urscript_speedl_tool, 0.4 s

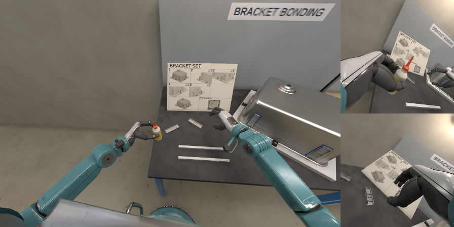R 222 486 392, -23 79 56, -20 -60 77, 44, tips 15 18 124, 21 77 125, 4 78 125. L -65 467 315, 94 30 15, 15 3 -99, 30, tips 15 -23 124, 21 -67 126, 4 -69 126. Base. Head 10 48. Camera 1387, 0 74 67, 100 0 0

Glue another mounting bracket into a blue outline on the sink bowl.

speedl(in_tool([0.174, 0.021, 0.146, 0.57, 0.40, -0.54]), a=5) # right
rq_move(132) # right
set_thumb([0.000, 0.000, 0.000]) # right
set_index([0.000, 0.000, 0.000]) # right
set_middle([0.000, 0.000, 0.000]) # right
speedl(in_tool([0.105, -0.036, -0.085, 0.04, 0.43, 0.73]), a=5) # left
rq_move(214) # left
set_thumb([0.000, 0.000, 0.000]) # left
set_index([0.000, 0.000, 0.000]) # left
set_middle([0.000, 0.000, 0.000]) # left
set_base([0.000, 0.000, 0.000])
set_head([0.00, 0.00])
